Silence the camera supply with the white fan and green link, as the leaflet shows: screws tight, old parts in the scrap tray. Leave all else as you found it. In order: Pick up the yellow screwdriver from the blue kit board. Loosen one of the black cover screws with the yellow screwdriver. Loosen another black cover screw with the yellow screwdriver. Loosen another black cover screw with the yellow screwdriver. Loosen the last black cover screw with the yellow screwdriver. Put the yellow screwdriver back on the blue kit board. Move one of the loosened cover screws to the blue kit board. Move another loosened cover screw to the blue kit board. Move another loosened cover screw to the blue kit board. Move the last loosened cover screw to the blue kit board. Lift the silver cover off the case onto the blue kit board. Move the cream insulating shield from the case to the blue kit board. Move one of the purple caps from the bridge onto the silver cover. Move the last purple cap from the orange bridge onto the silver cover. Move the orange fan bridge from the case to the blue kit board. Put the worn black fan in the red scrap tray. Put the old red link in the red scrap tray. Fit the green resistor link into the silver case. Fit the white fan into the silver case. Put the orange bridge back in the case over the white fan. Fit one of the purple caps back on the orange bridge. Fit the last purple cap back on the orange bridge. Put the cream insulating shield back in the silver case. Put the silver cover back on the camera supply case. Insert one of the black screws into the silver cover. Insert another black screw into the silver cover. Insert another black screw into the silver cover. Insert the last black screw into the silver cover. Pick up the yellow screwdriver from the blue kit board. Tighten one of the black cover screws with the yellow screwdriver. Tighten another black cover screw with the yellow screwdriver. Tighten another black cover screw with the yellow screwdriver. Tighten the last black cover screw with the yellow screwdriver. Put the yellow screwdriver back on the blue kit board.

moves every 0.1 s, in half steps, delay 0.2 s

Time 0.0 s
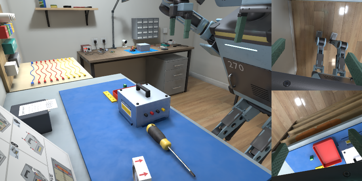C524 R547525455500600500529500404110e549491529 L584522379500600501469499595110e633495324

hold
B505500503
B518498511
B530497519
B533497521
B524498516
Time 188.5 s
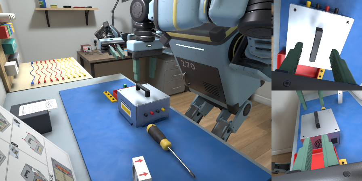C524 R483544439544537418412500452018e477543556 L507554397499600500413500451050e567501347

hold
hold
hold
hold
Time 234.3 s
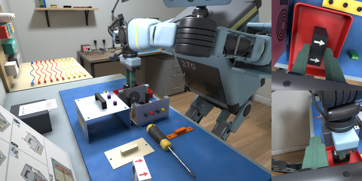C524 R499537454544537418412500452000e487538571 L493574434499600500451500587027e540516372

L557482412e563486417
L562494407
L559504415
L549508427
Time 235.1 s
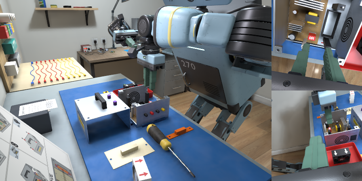C524 R499537453544537418412500452000e487538571 L513566405499600500451499587027e563513345

L500500500
hold
R500502498
R503506492
R507514483
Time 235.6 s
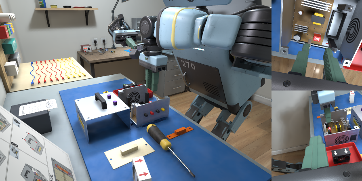C524 R499537454544537418412500452000e487538571 L514566403499600500451500587027e564513344

R512528467
R518540452e476510463
R521546445
R522548443
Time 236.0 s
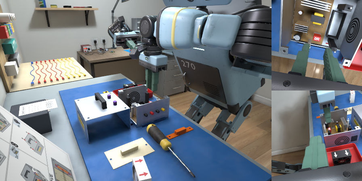C524 R500540449544537418412500452000e484539568 L514566403499600500451500587027e564513344

R522550443
R522550443 L500502500
R522550441 L500510500
R522548443 L500524500
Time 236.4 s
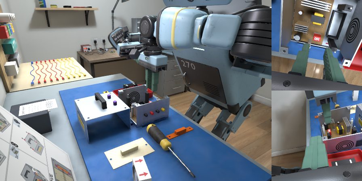C524 R505551437545537419412500452000e478543557 L514566403500600500451500587027e564513344

R518544452 L500540500
R512538465e490508464 L500550502e496518497
R508532479 L500552502
R506528489 L500550502
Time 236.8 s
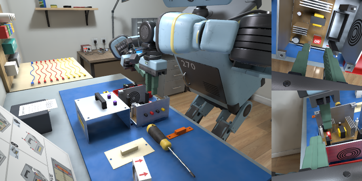C524 R510561425545537419412500452000e474548545 L514571403500600500451500587027e564516344

R503524492 L500540500
R503518492 L500528500
R505516495 L500514500
R505516495 L500506498
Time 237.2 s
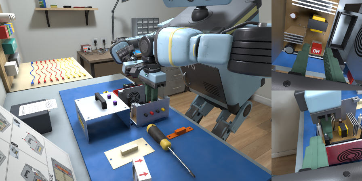C524 R511567421544537418412500452000e473550542 L513582403500600500451500587027e563521344

hold
L498500500500500500473
hold
hold
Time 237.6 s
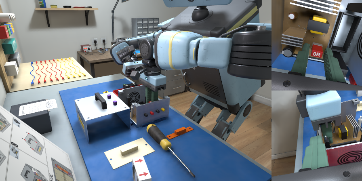C524 R511567420544535418412499452000e473551541 L514584403499600500451500587027e562522343

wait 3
L498496500
L498492500
L498486502
L498480502
L498476500
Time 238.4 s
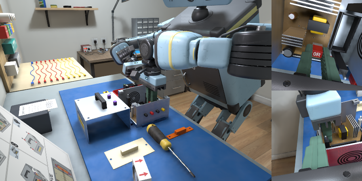C524 R511567420544535417412499452000e473551541 L514584403500600500451500587017e562522343

L500488498
hold
hold
L498500500
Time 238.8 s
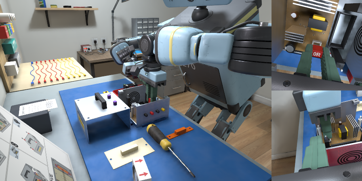C524 R511567420544535417412499453000e473551541 L514580403499600500451500587017e563520343

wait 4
L498502500
hold
hold
hold
R496510510 L500490500
R491500519 L500476500
R485484530 L498456498
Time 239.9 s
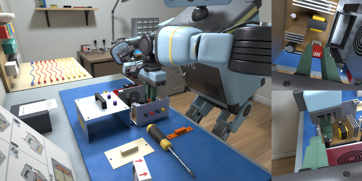C524 R511567420544535417412499453000e473551541 L513580403499600500451500587017e563520344

R477468539 L500442498e508466503
R475460542 L500434500e507460505
R477460543500498502540 L499434504
R482470534501498504500 L494442525
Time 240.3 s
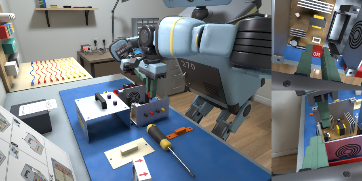C524 R508564426544537418412500452000e475549547 L513571403499600500451499587017e564515344

R486484524503496509500 L487460551
R487492518503494519500 L479482576
R487498514506490527500 L474504593e440486565
R487504516508484538500 L473522601
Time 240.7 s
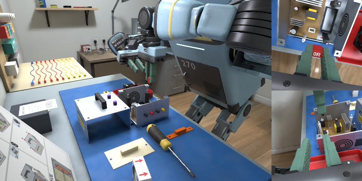C524 R504557434544539419413497451030e477545554 L512559409499600500451500587017e561509349

R485504520509480544500 L475532599
R482504521510476546500 L479536586
R480506523512472547500 L482534568
R480506523515470545500e490468484 L489528541
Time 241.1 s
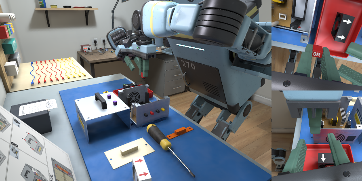C524 R501557438540555427423477441040e476541554 L507562430500600500451500587017e547508364

R481502519513470543500 L496524526
R481504519513468543500 L498516512
R480506523515466541500
R482506525518464538500
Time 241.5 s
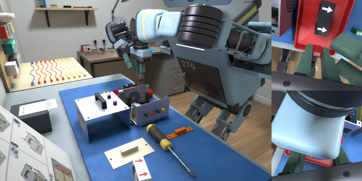C524 R497558443532575442449462423040e474535550 L504569441500600500451500587017e541511373

R482508525520462536500
R480508525521460534500
R479508527521458530500
R481510527524458528500e494476473
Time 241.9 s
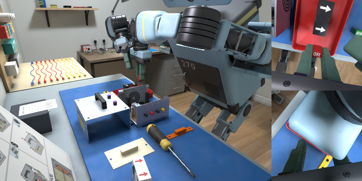C524 R492560448521589460485463408040e472530544 L504569441499600500451499587017e541511373

R481514527524458528500
R484518526524456524500
R484526526525458520500
R488538520522466516500
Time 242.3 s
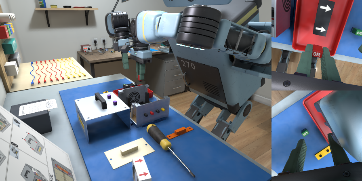C524 R487561454510598481521480404040e471525538 L504570441499600499452500588017e541511373

R493550515516476513500
R500550510509486508500 L494494497504494499500
R505542505
R506528503
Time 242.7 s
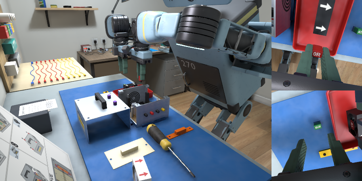C524 R484568458502600499545498411040e470526534 L505570441499600498454501589017e541511374

hold
hold
L494494497
L494496497
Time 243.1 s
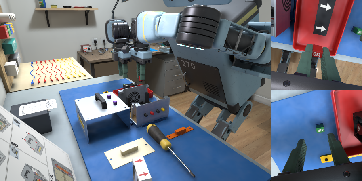C524 R484573459502600500546499411040e470529534 L505570441499600499453501588017e541511373

L494504497
L494518497
L494538497
L497558495e494526497
L497562493
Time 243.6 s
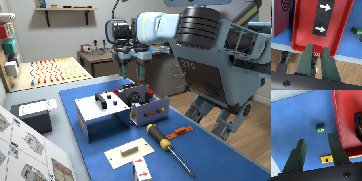C524 R483574459501600501546500411040e470529534 L504571442498600500453499588017e541512373

L497554495
L497542495
L497530495
L499518496
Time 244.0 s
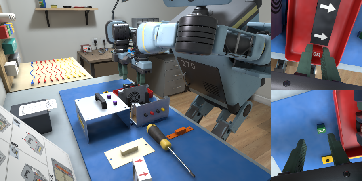C524 R483574459501600502546502411040e470529533 L504582442496600500453499588017e539516373

L499510496
hold
hold
R511508494496494501500 L499506496501496492510
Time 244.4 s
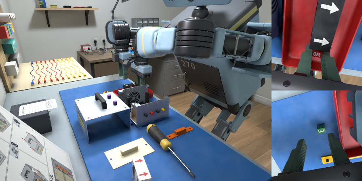C524 R483574459500600502546501411040e470529533 L504585442496600499453499588017e539518373

R516522489 L499504496
R518540489496494501500 L496490497
R516554490498494502500e499518494 L494476497
R512542498 L492476497e505462509
R510522502 Le510438514
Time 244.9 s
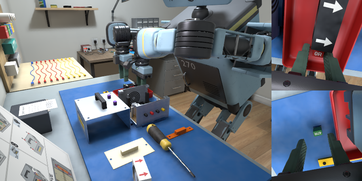C524 R484577457501600500547499412040e470531532 L505586441497600499453499588027e539518373

L494490499505494495500e513432518
Le514432525
Le515436529
L492492497e517438531
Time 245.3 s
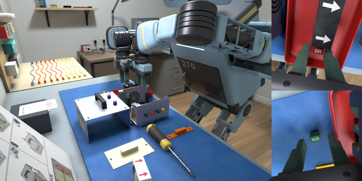C524 R485582456502600499548498412040e469533532 L505584441498600498453501588027e540507377

Le517444533
Le516450535
Le518454539
Le517458541
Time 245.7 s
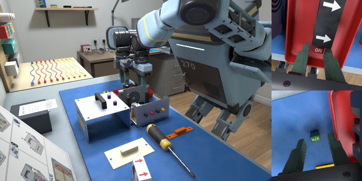C524 R485582456502600499548498412040e469533532 L505584441499600498453501588027e544493385

Le518462539
R508510503 L492486497505494497523e517470529
R508522503 L493458491e521476497
R508532503501496506460 L493428483504494499500e529472470
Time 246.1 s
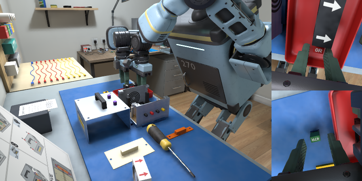C524 R485582456502600500548499412040e469533532 L505584442498600499453500588027e547483396

R510528504 L493416466e531482438
L496420449e528502405
R508512503499492508500 L496428428e528520385
L510444418e528534383
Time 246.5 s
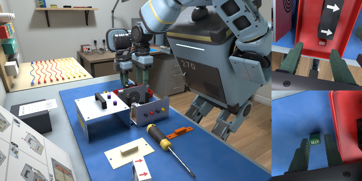C524 R485585456503600500547499411020e469534531 L506573439499600498454501589050e553477393

L514454405e534546380
L513458397e538558385
L512464391500500500500e542566394
L513470389e551548415
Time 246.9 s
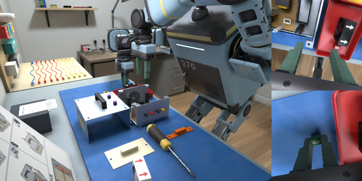C524 R485585457499600500549501413016e469534532 L507559421499600500451499587050e560483368

L515474387
L515476387
L515482387
L513484387e557514463
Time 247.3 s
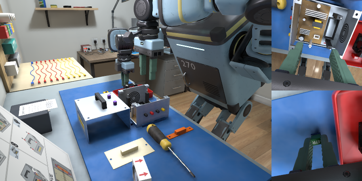C524 R485585457498600500550501413016e469534532 L510552396499600501451499587050e571494348

L513486387e552512470
L513486387e547514473
L513490385e540518476
L513492389e538518480
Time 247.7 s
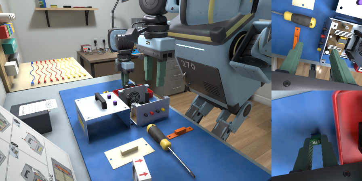C524 R485585457498600500550501413016e469534532 L513548371499600501451499587050e584498339

L513496399e527514486
L510496415
L506496442
L504498466
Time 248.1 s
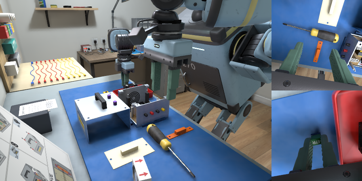C524 R485585457498600500550501413016e469534532 L516546346499600501451499587050e592502335

hold
L501500496
hold
hold
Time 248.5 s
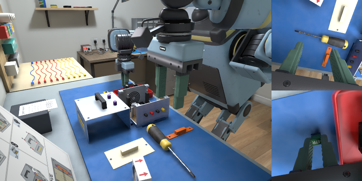C524 R485585457498600500550501413016e469534532 L517546337499600500451499587050e594503334

R504498499
R507482497
R513458484 L500500500
R520442465 L500500500
R530438444
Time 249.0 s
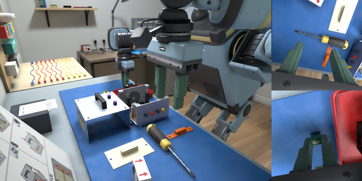C524 R486582456499600500550501413016e469533531 L517546337499600500451500587050e594503334

R539442427e500462417
R545448414e506462404
R548452407500502500500e516462393
R551458403e522468392
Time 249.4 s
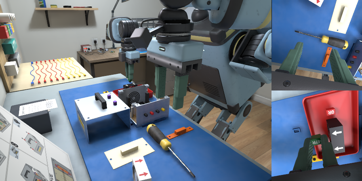C524 R493569443499600500550500413016e469526518 L517546337499600500451500587050e594503334

R553464399e532472396
R553474399e540480395
R551482401498500500500e545486402
R545504414e542498418
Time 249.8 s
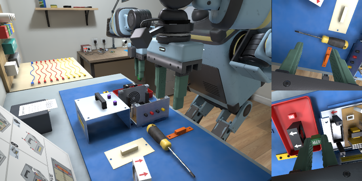C524 R504560421499600500549501413016e474519494 L517546337500600500451500587050e594503334

R535528435498502500500e533512439
R518552465e514524468
R504564488
R500554500
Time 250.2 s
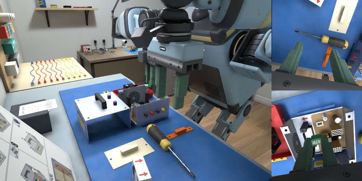C524 R513563404500600500548500412016e483518475 L517546337499600500451500587050e594503334

R500536502
R500518500
hold
hold
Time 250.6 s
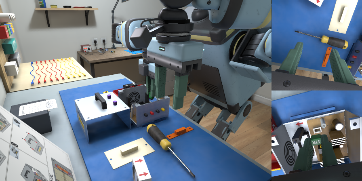C524 R513573404500600500548500412016e483524474 L517546337499600500451500587050e594503334

hold
R496508497
R495516495
R497528495
R498536498
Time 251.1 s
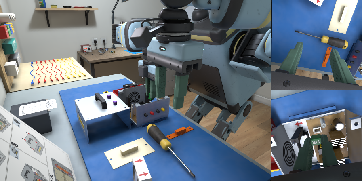C524 R513574403500600500548500412016e483524474 L517546337499600500451500587050e594503334

R500532500
R500524502
R500520500
R500524500
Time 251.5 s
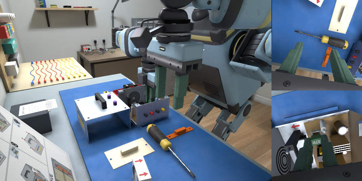C524 R512581403500600499548500412016e482528474 L517546337499600500451500587050e594503334

R500526500
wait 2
R500514500
R500500500
R500480500
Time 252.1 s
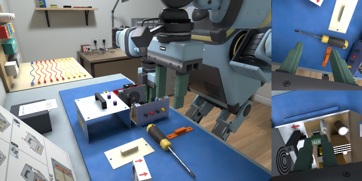C524 R512581403499600499548499412016e482528474 L517546338499600500451500587050e594503334

R502462500
R503462505
R505474505
R504488503
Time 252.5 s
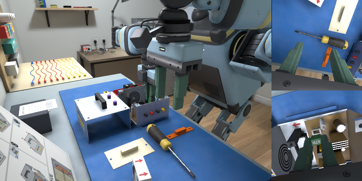C524 R513577403500600500548500412016e483526474 L517546337499600500451500587050e594503334

hold
hold
R498508500
R496516497
